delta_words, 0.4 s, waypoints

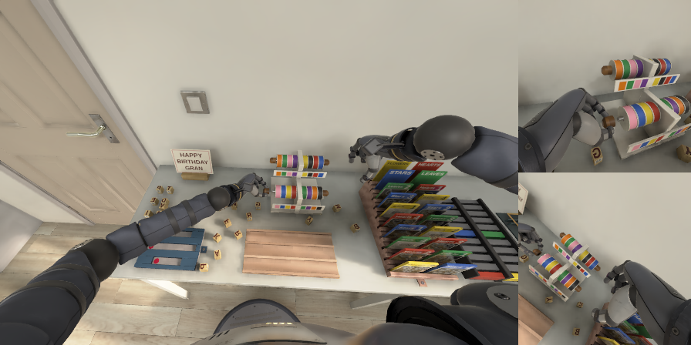R 273 399 348, 0 100 0, -12 0 99, 37, tips 15 11 124, 15 82 125, 6 44 74, -10 40 66, -21 39 59. L 22 617 425, 67 74 7, -4 13 -99, 10, tips 15 -29 124, 15 -62 125, 6 -45 63, -10 -43 56, -22 -41 51. Base. Camera 1507, 0 77 64, 100 0 0

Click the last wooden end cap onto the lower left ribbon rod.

R right 0 close 1t500500500i500500500m500500500r500500500l500501500 L right 14 up 1 close 10t502490497i502510497m500500500r500501500l501501501 B500500500
